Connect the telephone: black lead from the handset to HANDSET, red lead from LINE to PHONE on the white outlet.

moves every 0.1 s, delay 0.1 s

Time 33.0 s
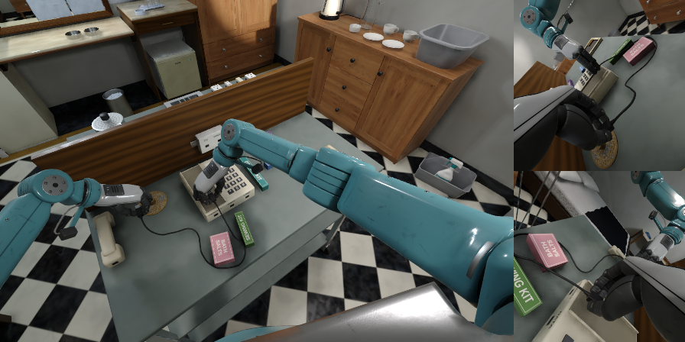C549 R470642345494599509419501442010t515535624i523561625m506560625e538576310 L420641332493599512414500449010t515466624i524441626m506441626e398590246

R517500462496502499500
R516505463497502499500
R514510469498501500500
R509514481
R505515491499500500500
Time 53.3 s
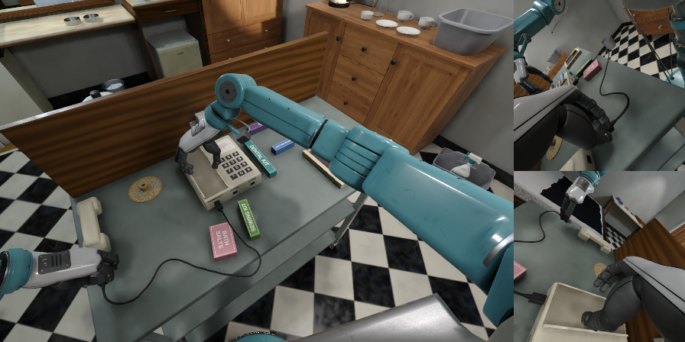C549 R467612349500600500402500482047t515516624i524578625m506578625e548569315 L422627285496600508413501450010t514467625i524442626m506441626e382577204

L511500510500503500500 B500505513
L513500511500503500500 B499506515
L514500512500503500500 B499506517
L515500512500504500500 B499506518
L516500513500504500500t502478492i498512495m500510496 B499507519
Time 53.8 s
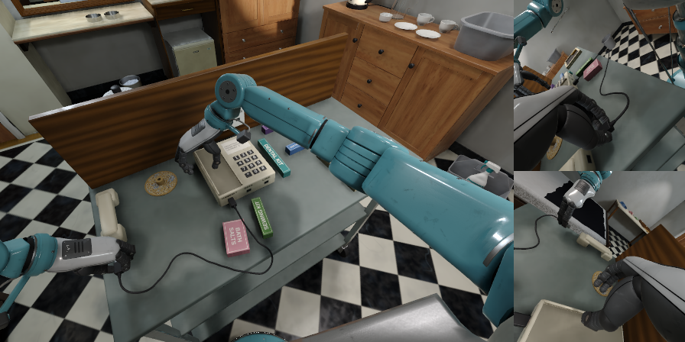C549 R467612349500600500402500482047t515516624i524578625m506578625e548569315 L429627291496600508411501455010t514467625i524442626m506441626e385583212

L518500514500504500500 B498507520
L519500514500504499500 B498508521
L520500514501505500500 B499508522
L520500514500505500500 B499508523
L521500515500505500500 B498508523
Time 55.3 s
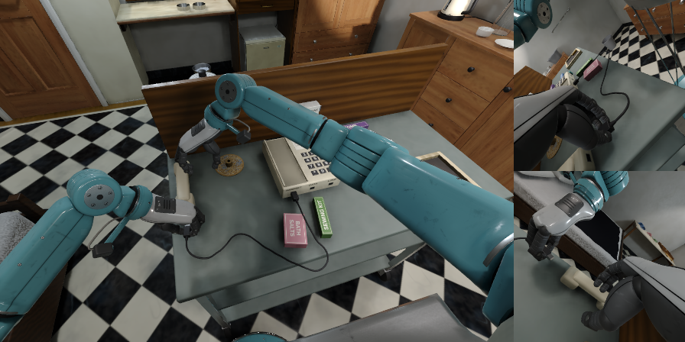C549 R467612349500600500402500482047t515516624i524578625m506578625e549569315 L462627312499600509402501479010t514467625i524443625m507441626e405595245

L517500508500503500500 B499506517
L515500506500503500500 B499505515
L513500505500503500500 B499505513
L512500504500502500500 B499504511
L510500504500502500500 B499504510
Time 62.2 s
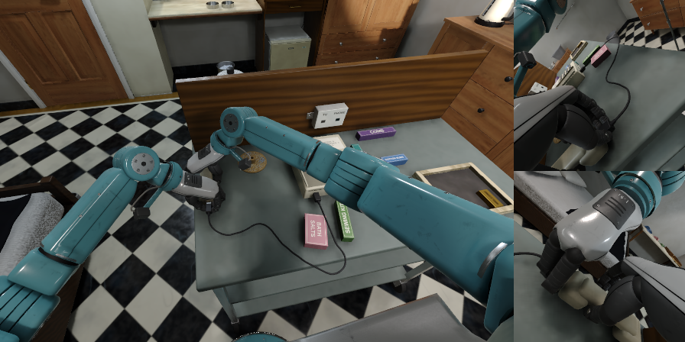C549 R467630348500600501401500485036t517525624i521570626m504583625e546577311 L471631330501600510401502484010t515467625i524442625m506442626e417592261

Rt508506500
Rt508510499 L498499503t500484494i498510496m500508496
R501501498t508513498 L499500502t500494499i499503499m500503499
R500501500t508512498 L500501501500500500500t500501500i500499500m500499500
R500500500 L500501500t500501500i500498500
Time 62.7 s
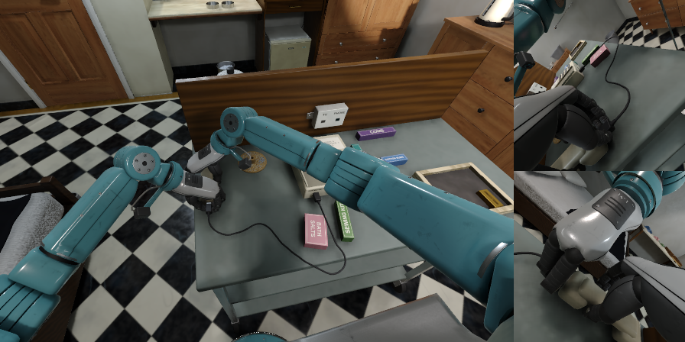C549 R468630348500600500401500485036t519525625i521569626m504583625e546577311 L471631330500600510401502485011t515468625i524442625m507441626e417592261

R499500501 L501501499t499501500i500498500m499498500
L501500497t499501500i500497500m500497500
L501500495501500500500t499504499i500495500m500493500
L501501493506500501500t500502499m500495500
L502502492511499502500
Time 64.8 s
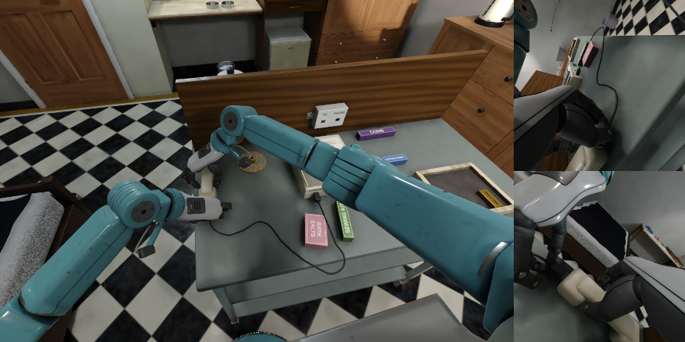C549 R467630349500600500401500484036t524526626i522570626m504583625e545576311 L472632325494591540401500484016t521466625i521444624m504426625e412598246

Lt493497499i500504499
Li500505498
Lt496497500i499507498
Lt498497499i499507497
Lt500497499i499508497
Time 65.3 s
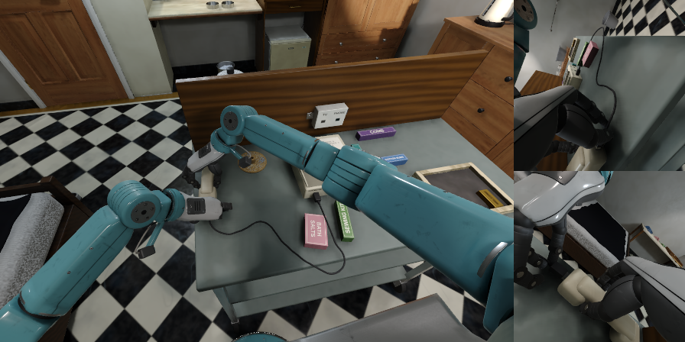C549 R467630349500600500401500485036t523526626i521570626m504583625e545576311 L472632324494591540401500484014t517467625i521450623m504426625e412599246

Lt501497499
R500500498 L499499503t502497499i500507496
R500500497 L499499505
R500501495 L498499508501499500500
R501501493 L497499510
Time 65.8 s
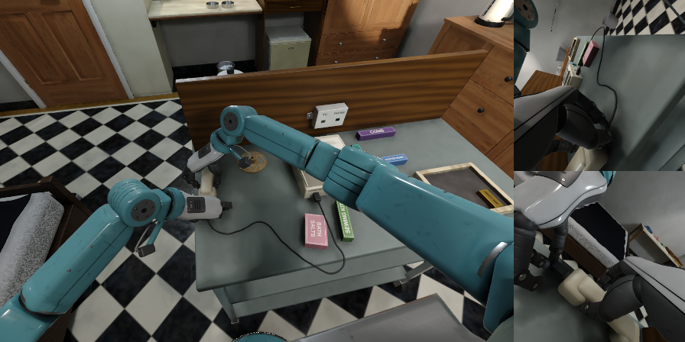C549 R467630349500600500401500485036t523526626i521570626m504583625e545576311 L472632325494592540401500484014t521469625i521452622m504426625e412598247

R501501491499499499500 L496498512
R500502489t497501498 L495497514502499501500t493495499i499497502
R500503489t496500498 L495497514502497500500t491495499i499496502
R501503488t498498498 L495496514503495500500
Rt505500499i502493499 L494496513503492501500t491497499i499499501
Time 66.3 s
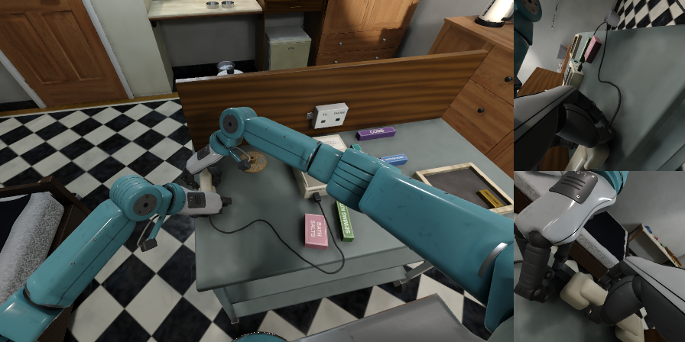C549 R467630347500600501401500485036t513526624i519570626m504583625e547577310 L472632328493592539402501481015t523465625i521446625m504426625e413598249

Rt509502500 L494497511503489501500t491498499
Rt511506500 L493497510503487501500t497497499
R503506492 L494497509502487501500t500497500
R503506496 L495498506502496501500t505496500
R503505499 L496500501502507501500t508496500
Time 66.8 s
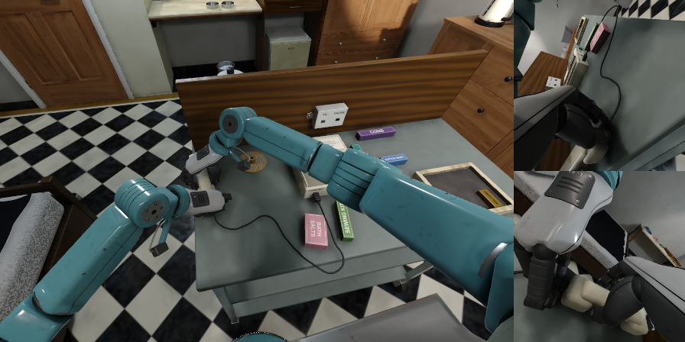C549 R467629347499600501401500485034t510528623i519572626m504583625e547577311 L472631329487592538406500466016t514464624i522441626m504426625e416600247

R502504502499500499500 L496501498501513501500t509496500i499504499
R501502504 L498501496500513500500i499504499
R501501503t507500501 L499502497500508500500
Rt508502501 L500502499
Rt508505500 Lt496497499
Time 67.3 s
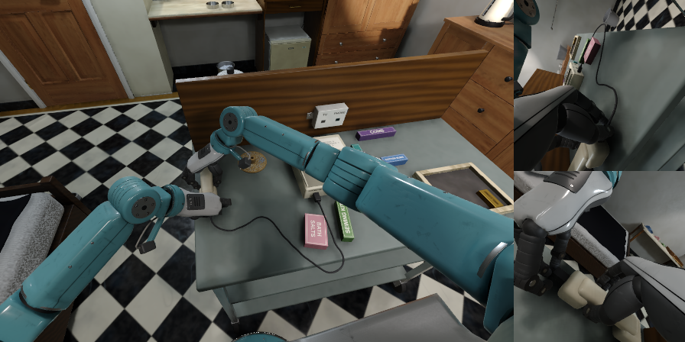C549 R467630348500600500401500485037t519524625i522569626m504583625e545576311 L472632327493591541401500483013t523462625i521444626m504426625e412598248

Rt508509499i500494499 Lt494497499
Rt505508499i500496499 Lt492507499i503494499m502512500
R500501501t501502500i500498500 L500501500500501500500t492514499i503486500m502506500
Rt499499500i499500500 L500500499t492517498i504484499m502504500
R499500502t499497500i499501500m500502500 L499500499t493515498i501491500
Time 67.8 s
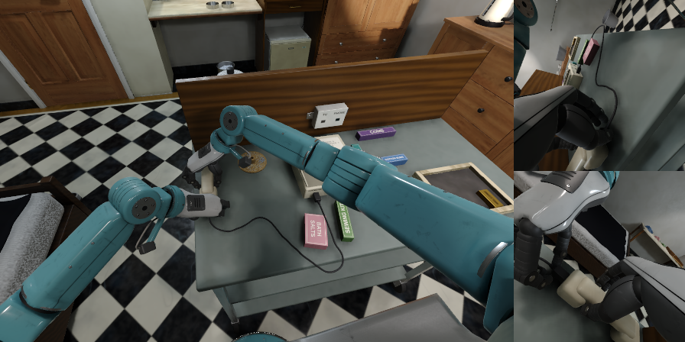C549 R467630349500600500401500485037t521524626i522570626m504583625e545576311 L472632327493591541401500484021t517470624i523436625m506433625e412598248

R500499503t499497500i500501500m500503500 L499500498t498506499i500498500
R500492503t500497500i500502500m500504500 L499496498t502499501m500499500
R500484502t499494499i500506499m500505500 L500490497t503496501
R501475501t497493499i501507499m501502500 L501484496499500500500t502496501
R502468500t496495499i502506499m502500500 L501479497
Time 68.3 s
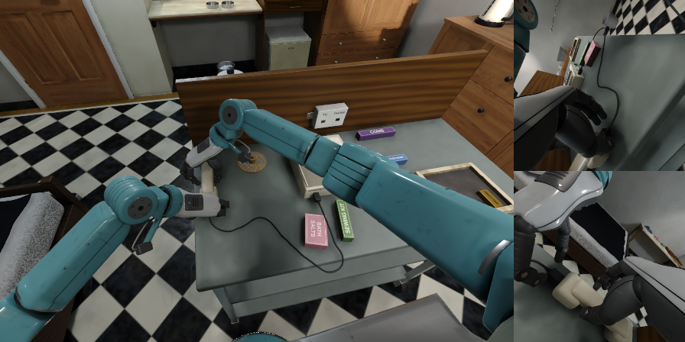C549 R467625350500600500401500485047t520519625i521574626m504588625e545574312 L472629325494591540401500484031t515477624i524431625m506431625e411597248

R508462501i502503500m502497500e516487509 L500471499497500500500
R514460501t498500499m501496500e520486510 L500465500495500499500
R520458501m500495500 L500462501495500499500
R522459501m500495500 L500463501495500499500
R518468501t499500500m500495500 L500470501496500499500
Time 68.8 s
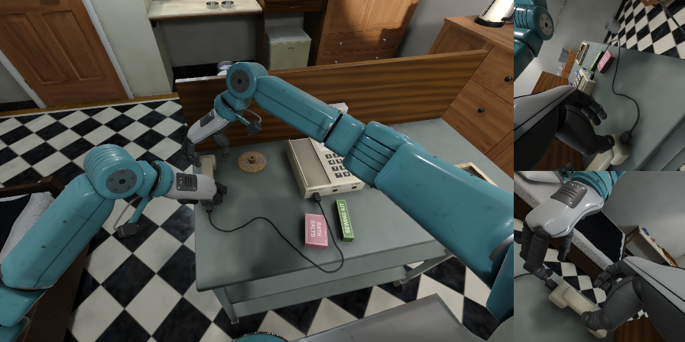C549 R474604350500600500401500485050t516516624i523578625m506583625e553568316 L472612325494594534401500484029t515475624i524431625m506431625e409592254

R512479501m500496500 L500480501497500500500
R506490501m500497500 L500490501498500500500
R502497500
hold
hold
R507495502500504502500t500502500i500497500m500497500 L491494502500495498500
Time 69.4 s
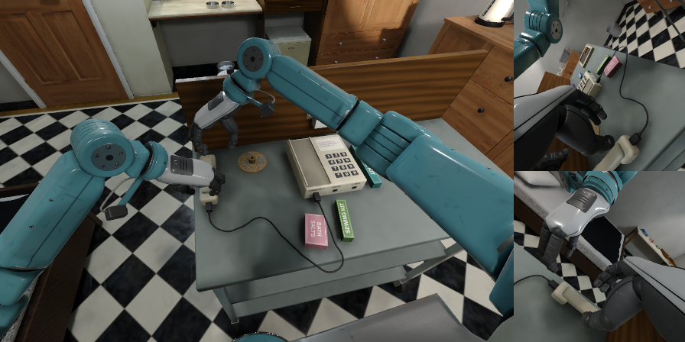C549 R479596351500600500401500485048t515515624i523578625m506578625e558565318 L472604325495595530401500484029t515475624i524431625m506431625e410588260

R515490505501509505500t500505500i500495500m500495500 L481487504500489495500
R524485508501514507500i500495500 L472481505500484492500
R529482509501517508500t500504500i500495500m500495500 L466477506499481490500e486500485
R532479510501519509500t500504500i500495500m500495500 L462475506499479490500e486499486
R533479511501519509500 L462474506500479490500
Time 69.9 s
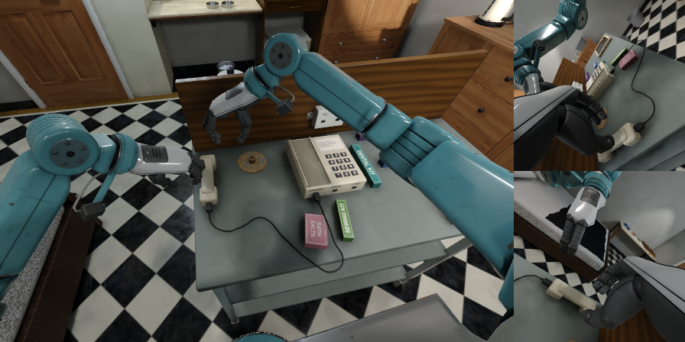C549 R487590354491600502400491504038t515520624i523573625m506573625e571567317 L461597327499596529408510463029t515475624i524431625m506431625e404588255

R533479511502519509500t500504500 L461474507501479490500
R533479510503519509500t500501500i500498500 L461474507501478490500
R533479509503520509500t500508499i500495499m500496499 L461474506502478490500
R533479510503520509500t500501500i500499500m501500500 L462474506503478490500
R532478510504519508500t500508499i500497499m500496499 L462475506504478491500
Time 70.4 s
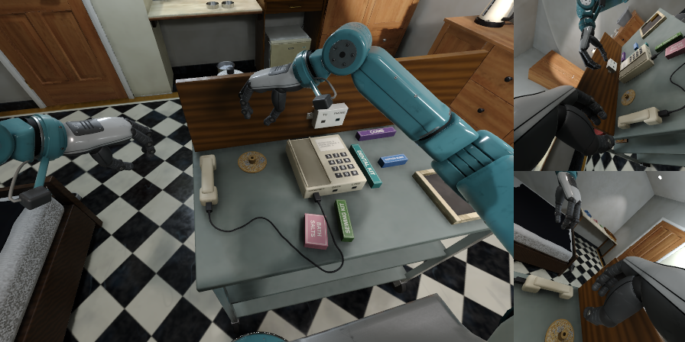C549 R505579360477596512411474538029t516524624i523568625m506569625e592568310 L440583330506595532433527431029t515475624i524431625m506431625e397586248

R532479510505519507500t500498501i500503501m500501501 L462474506505478491500
R532479509506519507500i500502500 L462474506506478491500e497501493
R531480509506519507500 L463475506506479492500e499501496
R528482508505517507500m500501500 L466477505506481493500
R523485507504515506500e515495489 L470480504505483494500
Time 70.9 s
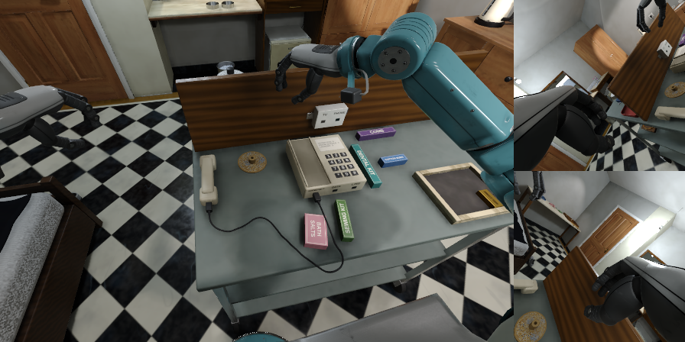C549 R522567366471590531435457563027t515526625i523568625m506568626e606567301 L420569334507590543471543414029t515475624i524431625m506431625e394586244

R517489505503511504500 L478485503504487495500
R511492504502507502500 L486490502503491497500
R505496502 L494496502
R501499501501501500500 L498499501500499500500
R500500500
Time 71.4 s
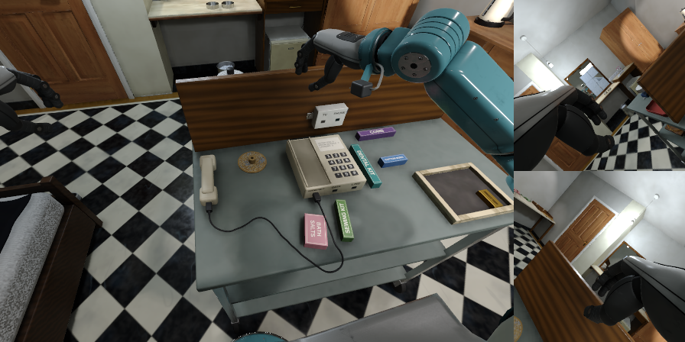C549 R530561369471587540450450571028t515525625i524568625m506569625e611566298 L409561335504587550493550414029t515475624i524431625m506431625e393585244

R500501500500500500500
hold
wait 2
R500501500
hold
hold
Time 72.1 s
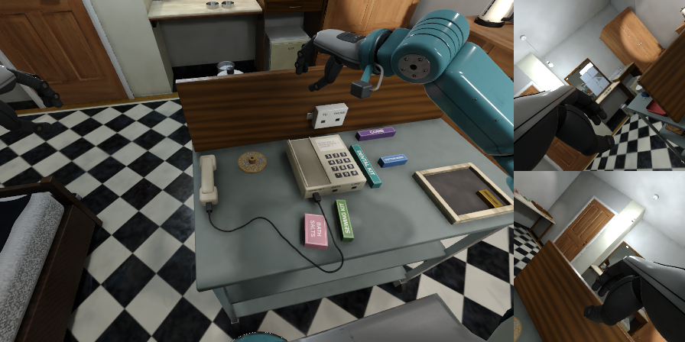C549 R530562369471586541450450570028t515525625i524568625m506569625e611566298 L409562335504587550493550414029t515475624i524431625m506431625e393585244

hold
B500502498
B500506493
B500513485
B500520476
B501527467
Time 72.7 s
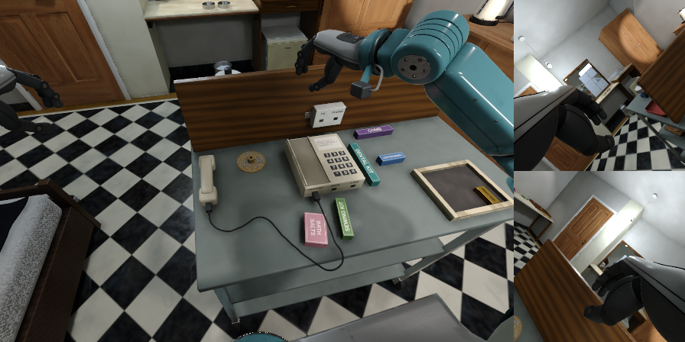C549 R530562369471586541450450570028t515525625i524568625m506569625e610566297 L409561335504587550493550414029t515475624i524431625m506431625e393585244

B502534459
B502540453
B502545446
B502549440
B503554435
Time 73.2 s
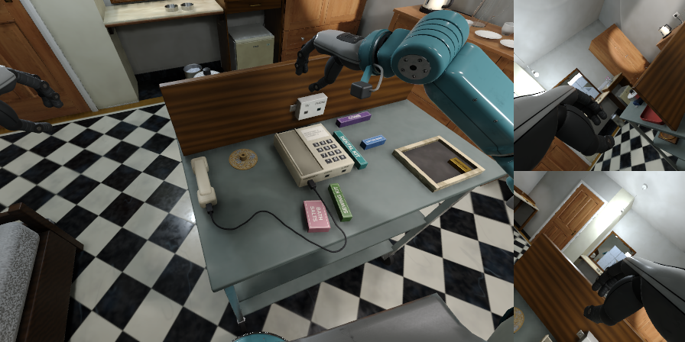C549 R530562369471586541450450570028t515525625i524568625m506569625e611566297 L409562335504587550493550414029t515475624i524431625m506431625e393585244

B504558431
B505561426
B505563423
B505565421
B505566420
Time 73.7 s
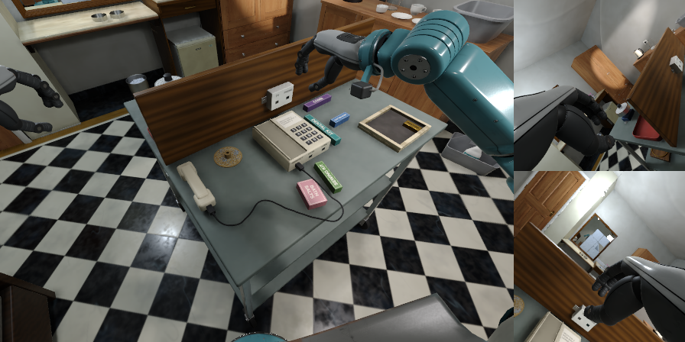C549 R530562369471586541450450570028t515525625i524568625m506569625e611566298 L409562335504587550493550414029t515475624i524431625m506431625e393585244

B505566419
B505566420
B505565421
B504563423
B504561427
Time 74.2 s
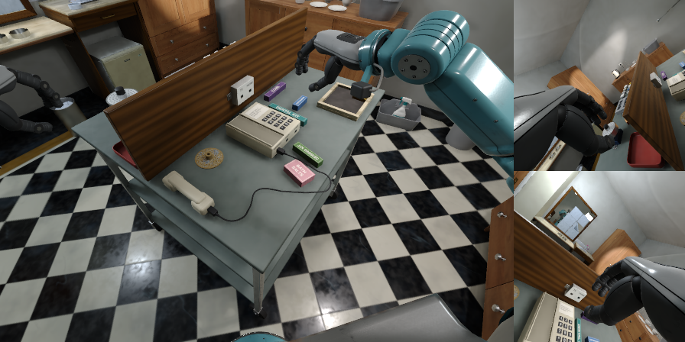C549 R530562369471586541450450570028t515525625i524568625m506569625e611566298 L409561335504587550493550414029t515475624i524431625m506431625e393585244

B504558431
B504554435
B503549440
B502544446
B501539452
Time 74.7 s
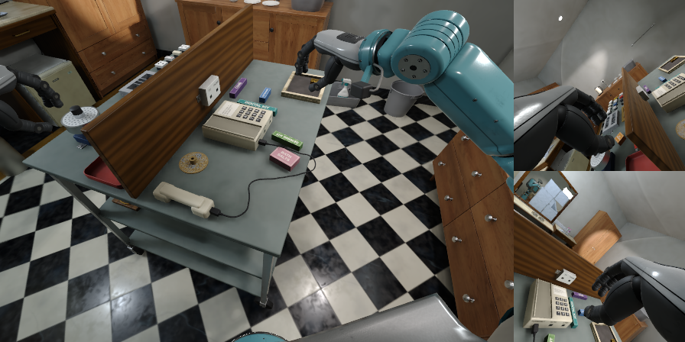C549 R530562369471586541450450570028t515525625i524568625m506569625e611566297 L409562335504587550493550414029t515475624i524431625m506431625e394585244

B501533460
B501527468
B501520475
B500514483
B500507492
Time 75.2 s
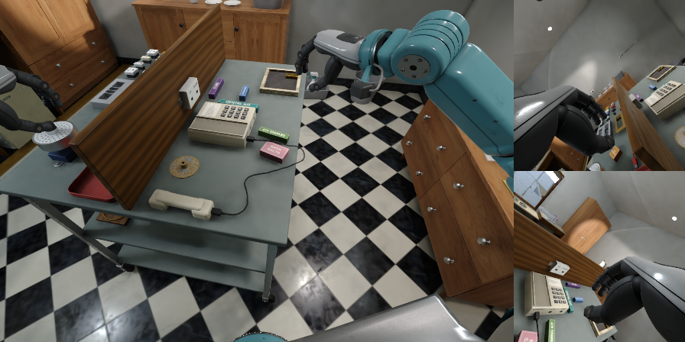C549 R530562369471586541450450570028t515525625i524568625m506569625e611566297 L409562335504587550493550414029t515475624i524431625m506431625e394585244

B500503498
B500504498
B501510496
B501516493
B502522491
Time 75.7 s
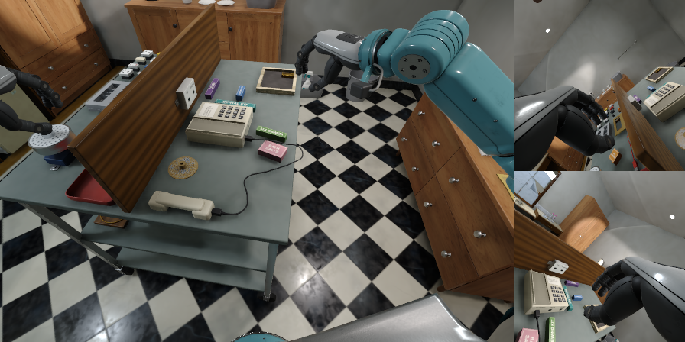C549 R530562369471586541450450570028t515525625i524568625m506569625e610566297 L409561335504587550493550414029t515475624i524431625m506431625e393585244

B502526488
B503531486
B503536485
B504540483
B504544481
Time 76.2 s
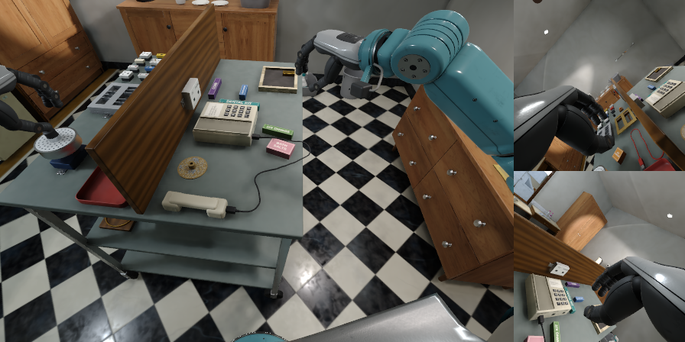C549 R530562369471586541450450570028t515525625i524568625m506569625e610566297 L409561335504587550493550414029t515475624i524431625m506431625e393585244

B505548479
B505551477
B506555476
B506558475
B506561473
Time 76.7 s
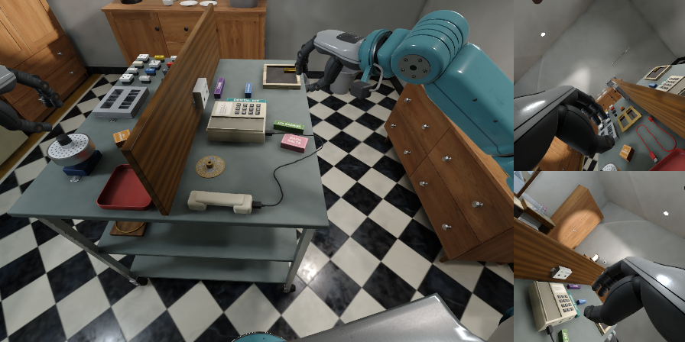C549 R530562369471586541450450570028t515525625i524568625m506569625e611566298 L409561335504587550493550414029t515475624i524431625m506431625e393585244

B506564472
B507567471
B507568470
B508569469
B508571469
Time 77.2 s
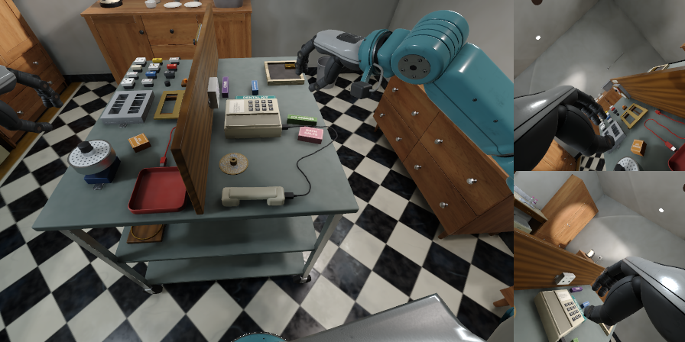C549 R530562369471586541450450570028t515525625i524568625m506569625e611566298 L409562335504587550493550414029t515475624i524431625m506431625e393585244

B508572469
B507572469
L500500500 B507572468
B508572468
B508571469
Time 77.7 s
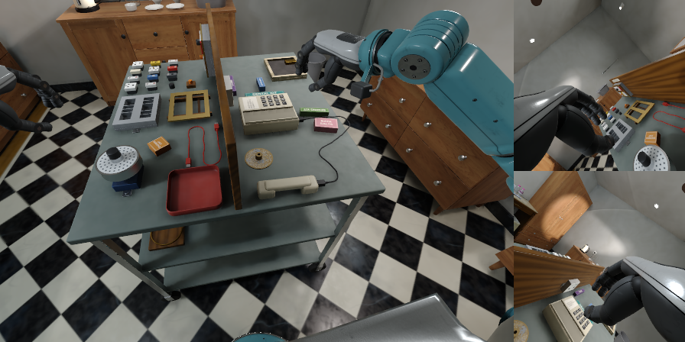C549 R530562369471586541450450570028t515525625i524568625m506569625e611566298 L409561335504587550493550414029t515475624i524431625m506431625e393585244

B508570470
B507569470
B507567470
B507565471
B506563473
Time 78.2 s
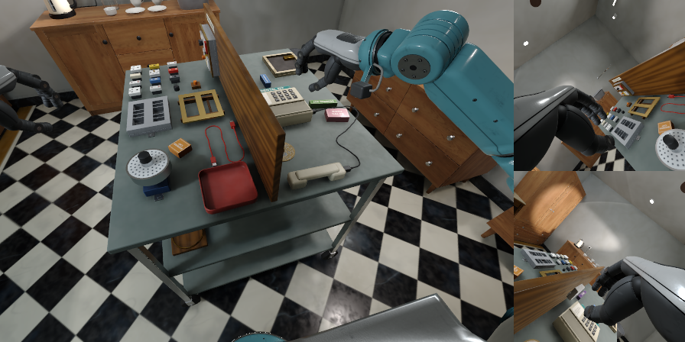C549 R530562369471586541450450570028t515525625i524568625m506569625e611566298 L409561335504587550493550414029t515475624i524431625m506431625e393585244

B506560474
B506557475
B505553477
B505550478
B504546480
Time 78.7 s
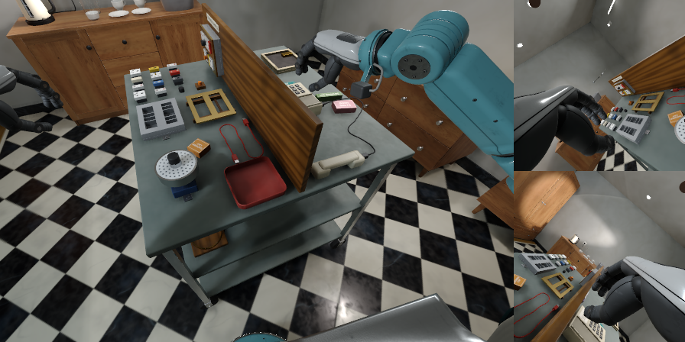C549 R530562369471586541450450570028t515525625i524568625m506569625e611566297 L409562335504587550493550414029t515475624i524431625m506431625e393585244

B504542482
B504537484
B503533485
B502528487
B502523490
